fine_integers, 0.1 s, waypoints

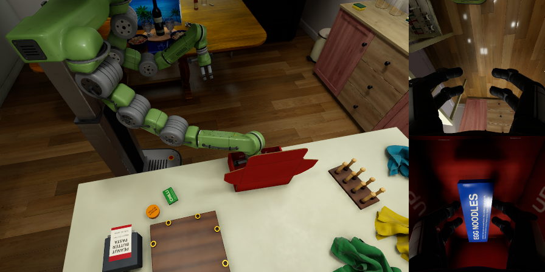R 658 -325 22, 23 3 -97, -13 99 0, 58, tips 19 -38 146, 18 36 146, -18 38 147, -18 -37 147. L 457 220 156, 21 -12 -97, -2 99 -13, 46, tips 18 31 130, 18 -31 130, -18 -31 130, -18 31 130. Base. Camera 429 -806 929, -1 61 -79, 100 -2 -3
65754,-32465,2184,-1951,29050,236,5779,1854,-3752,14629,1842,3627,14577,-1842,3754,14659,-1842,-3723,14663,45712,21970,15558,-440,29278,-1840,4636,1844,3146,13024,1842,-3090,13014,-1842,-3115,13012,-1842,3132,13016,0,0,0

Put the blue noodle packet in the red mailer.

65758,-32461,5184,-1799,28987,182,6310,1854,-3790,14631,1842,4227,14676,-1842,3858,14662,-1842,-3782,14666,45759,21940,15545,-450,29309,-1941,4621,1843,3114,13029,1842,-3056,13003,-1842,-3126,13004,-1842,3159,13027,9,27,4
